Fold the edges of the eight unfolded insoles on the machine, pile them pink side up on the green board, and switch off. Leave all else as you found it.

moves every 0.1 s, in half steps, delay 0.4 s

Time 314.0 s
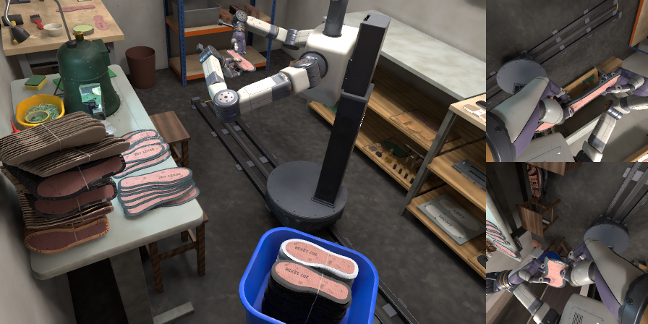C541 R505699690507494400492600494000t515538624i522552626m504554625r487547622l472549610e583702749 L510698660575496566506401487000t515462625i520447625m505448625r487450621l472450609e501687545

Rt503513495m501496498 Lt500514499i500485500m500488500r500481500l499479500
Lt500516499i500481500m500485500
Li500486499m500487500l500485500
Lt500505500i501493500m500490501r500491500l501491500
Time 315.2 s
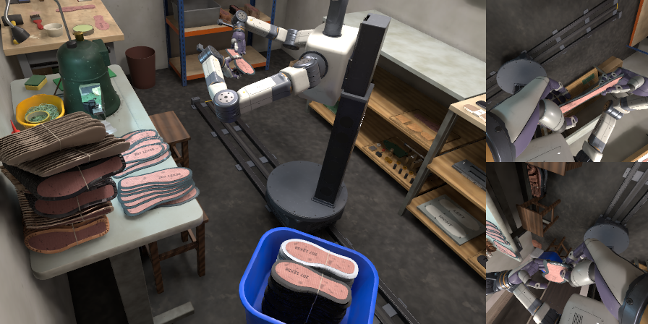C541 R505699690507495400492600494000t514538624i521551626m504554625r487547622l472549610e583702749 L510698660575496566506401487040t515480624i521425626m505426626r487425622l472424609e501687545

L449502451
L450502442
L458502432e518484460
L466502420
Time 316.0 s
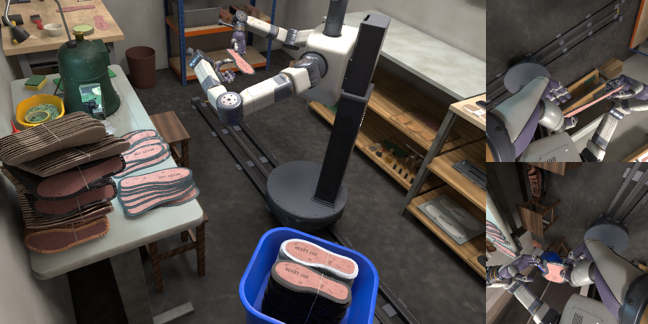C541 R505699690507495400492600494000t514538624i521551626m504554625r487547622l472549610e583702749 L499699647575496566506401487040t515480624i521425626m505426626r487425622l472424609e504685538

R500500500 L488500432
L495500471
hold
hold
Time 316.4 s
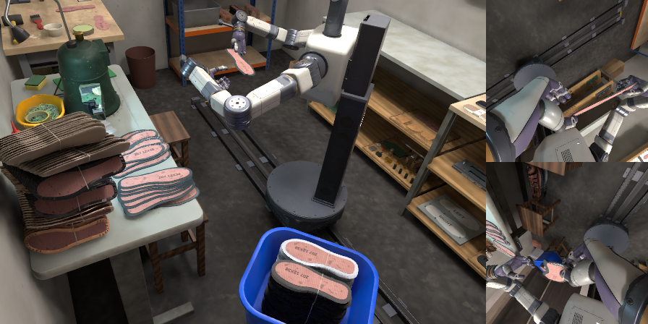C541 R505699690507495400492600494000t515538624i521551626m504554625r487547622l472549610e583702749 L493699625575496567506401487040t515480624i521425626m505426626r487425622l472424609e514681524

hold
hold
hold
B500500501
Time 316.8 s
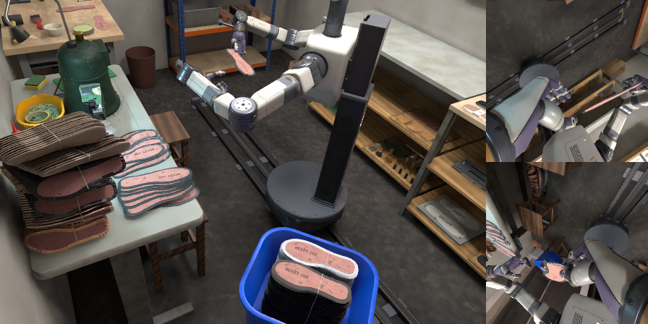C541 R505699690507495400492600494000t515538624i521551626m504554625r487547622l472549610e583702749 L492699619575496566506401487040t515480624i521426626m505426626r487425622l472424609e515680522

B500500505
B499501511
B499501518
B498501524
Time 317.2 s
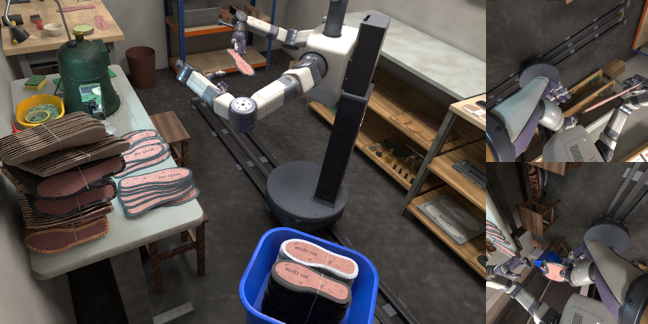C541 R505699690507495400492600494000t515538624i521551626m504554625r487547622l472549610e583702749 L492699619575496566506401487040t515480624i521426626m505426626r487425622l472424609e515680523

B498502529
B498502534
B497502539
B497503544
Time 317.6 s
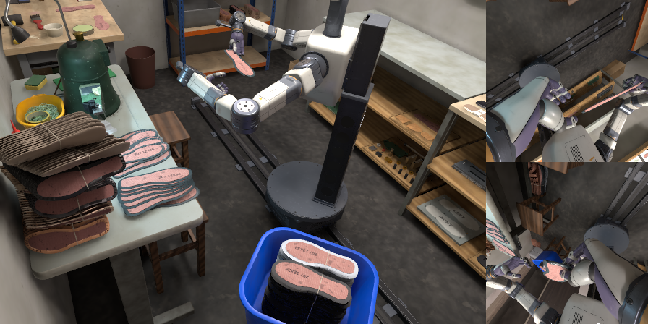C541 R503699685511495401493600494000t515538624i521551626m504554625r487547622l472549610e577702747 L493699614572496569507401487040t515480624i521426626m505426626r487425622l472424609e520680517

B497504549
B496504554
B495504559
B495505563
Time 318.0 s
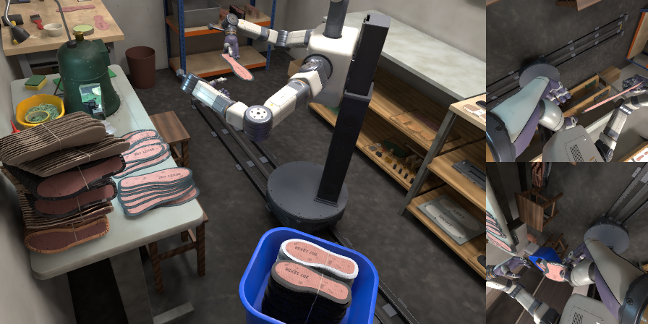C541 R498699672521494402493600493000t515538624i521551626m504554625r487547622l472549610e564702740 L495699600564496576508401488040t515480624i521425626m505426626r487425622l472424609e534680506

B496507567
B496508570
B495508573
B495508577
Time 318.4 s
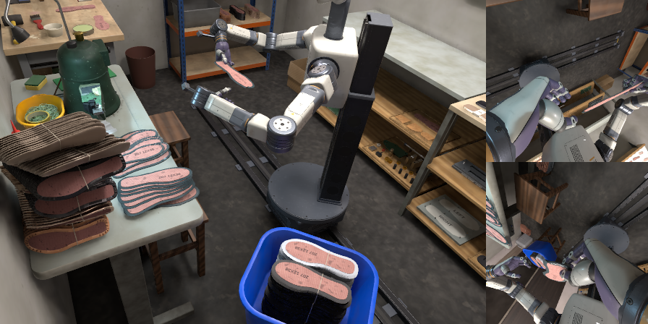C541 R493699649537494407495600492000t515538624i521551626m504554625r487547622l472549610e546702727 L502699578551496586510401489040t515480624i521426626m505426626r487425622l472424609e556680491

B495509580
B496511582
B496512583
B496512585
